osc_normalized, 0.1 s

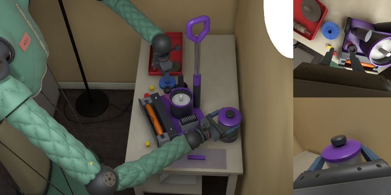R 930 -53 124, 86 50 1, 50 -86 -1, 100. L 645 194 164, 0 0 -100, 34 -94 0, 50. Base. Camera 692 -1117 1652, -7 62 -78, 100 1 -8

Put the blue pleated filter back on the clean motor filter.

[0.000, 0.000, 0.000, 0.000, 0.000, 0.000, -0.63, 0.011, 0.102, -0.130, 0.000, 0.000, 0.000, 0.08, 0.000, 0.000, 0.000]
